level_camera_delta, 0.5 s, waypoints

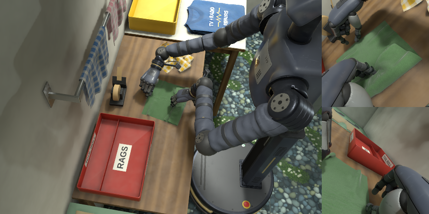R -20 1297 912, -21 88 -42, -38 -47 -80, 9, tips 15 30 124, 15 64 125, 6 44 74, -10 40 66, -22 39 60. L 166 1294 860, 16 99 -6, 92 -17 -35, 96, tips 15 12 123, 21 -97 126, 4 -106 126, -12 -107 121, -29 -105 102. Base. Camera 2099, 3 84 54, 100 -3 0

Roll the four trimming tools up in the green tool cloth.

R502507500500500499511t500490502i500500500m500500500r500500500l500500500 L499500501500500499500t500500500i501503500m500500500r500500500l500501500
